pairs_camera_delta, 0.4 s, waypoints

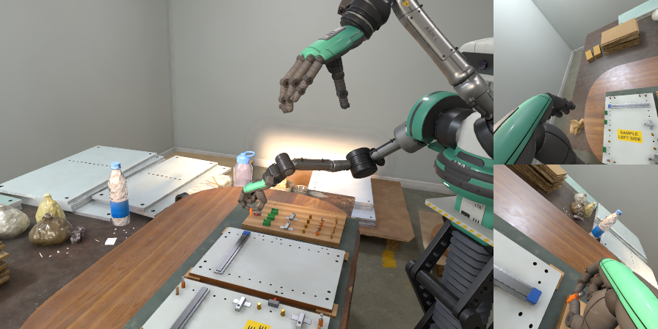R 15 167 1335, -6 93 35, -92 -19 34, 0, tips 18 35 106, 19 56 108, 7 44 64, -10 41 58, -22 41 53. L 124 -111 674, -2 94 33, 97 -6 23, 96, tips 15 12 123, 21 -106 124, 4 -106 125, -13 -107 122, -28 -104 102. Base. Camera 884, 2 -94 -33

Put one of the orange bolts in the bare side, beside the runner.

R: position x=-76 y=+40 z=-11 rotation rx=+0.8 ry=-11.1 rz=-2.6 grip=-1 thumb thumb_x=+0 thumb_y=+3 thumb_z=-1 index index_x=+0 index_y=-3 index_z=-1 middle middle_x=+0 middle_y=+0 middle_z=+0 ring ring_x=+0 ring_y=+0 ring_z=+0 little little_x=+0 little_y=+0 little_z=+0 | L: position x=+0 y=+0 z=+0 rotation rx=+0.0 ry=+0.0 rz=+0.1 | base forward=+0 left=+0 turn_left=+0.0
